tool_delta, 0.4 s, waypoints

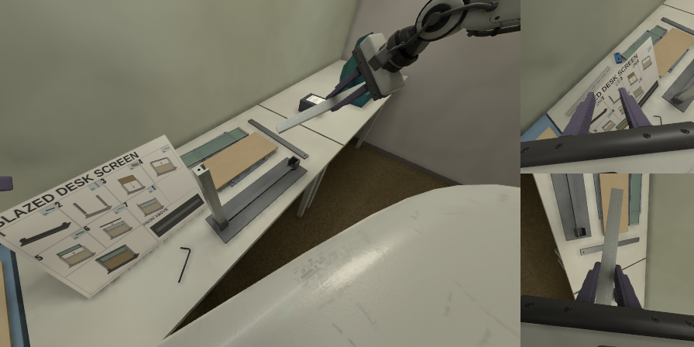R 223 264 505, -31 82 48, -39 -57 72, 27. L -449 224 163, -7 75 66, 99 1 10, 50. Base. Head -28 50. Camera 583, 0 77 64, 100 0 0

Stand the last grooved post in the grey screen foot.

R512511504490496467473 L500500500 B500500500
